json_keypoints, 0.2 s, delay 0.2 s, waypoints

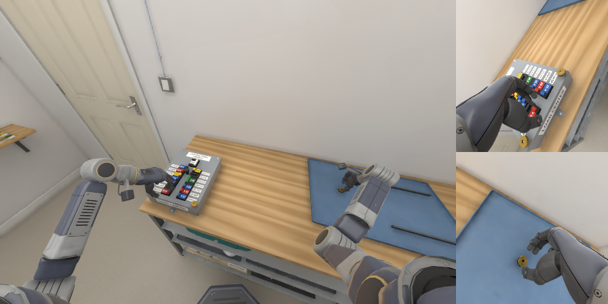R 510 -592 53, -1 0 -100, 81 -59 -1, 35, tips 15 22 124, 24 72 125, 6 72 125, -10 40 66, -22 39 60. L 469 240 138, 0 0 -100, -62 78 0, 35, tips 15 -22 125, 24 -72 125, 6 -72 125, -10 -41 65, -21 -39 59. Base. Head -3 43. Camera 117 -5 672, 73 -4 -68, -5 -100 0
{"right": {"points": [511.1, -592.2, 172.7, 488.3, -575.8, 52.9, 532.7, -608.1, 52.6], "thumb": [15.0, 22.1, 124.5], "index": [23.7, 72.1, 125.0], "middle": [6.2, 71.9, 125.3], "ring": [-10.0, 40.3, 66.0], "little": [-21.5, 38.8, 59.7]}, "left": {"points": [469.4, 240.2, 257.9, 452.4, 262.0, 137.9, 486.5, 219.0, 137.8], "thumb": [15.0, -21.8, 124.6], "index": [23.9, -71.9, 125.2], "middle": [6.5, -71.7, 125.4], "ring": [-9.7, -40.7, 65.5], "little": [-21.5, -39.2, 59.3]}, "base": [0.0, 0.0, 0.000], "head": [-0.051, 0.749]}

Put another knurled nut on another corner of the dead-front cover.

{"right": {"points": [510.0, -591.8, 140.9, 487.3, -575.5, 20.9, 532.1, -608.2, 20.9], "thumb": [15.2, 21.5, 124.8], "index": [23.7, 72.7, 126.1], "middle": [6.4, 73.4, 125.4], "ring": [-10.1, 40.0, 65.1], "little": [-21.3, 38.9, 59.8]}, "left": {"points": [469.1, 240.6, 258.2, 452.1, 262.2, 138.2, 486.3, 219.2, 138.2], "thumb": [15.2, -21.2, 124.6], "index": [23.9, -73.4, 124.9], "middle": [6.8, -72.0, 125.5], "ring": [-9.8, -40.8, 65.2], "little": [-20.9, -39.2, 58.9]}, "base": [0.0, 0.1, 0.000]}
